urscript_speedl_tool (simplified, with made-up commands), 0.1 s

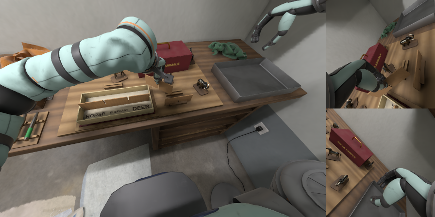R 311 152 355, 0 100 0, -24 0 97, 32, tips 13 17 104, 18 62 105, 4 62 105. L 0 282 307, 2 100 7, -35 8 -93, 0, tips 12 -32 105, 18 -43 106, 3 -46 105. Base. Camera 399, 5 84 54, 100 -6 0

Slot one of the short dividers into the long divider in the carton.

right: speedl(in_tool([0.000, 0.000, 0.000, 0.00, 0.00, 0.00]), a=5)
right: rq_move(153)
right: set_thumb([0.000, 0.000, 0.000])
right: set_index([0.000, 0.000, 0.000])
right: set_middle([0.000, 0.000, 0.000])
left: speedl(in_tool([-0.065, 0.063, -0.022, 0.03, 0.04, 0.75]), a=5)
left: rq_move(255)
left: set_thumb([0.000, 0.000, 0.000])
left: set_index([0.000, 0.000, 0.000])
left: set_middle([0.000, 0.000, 0.000])
set_base([0.000, 0.000, 0.00])
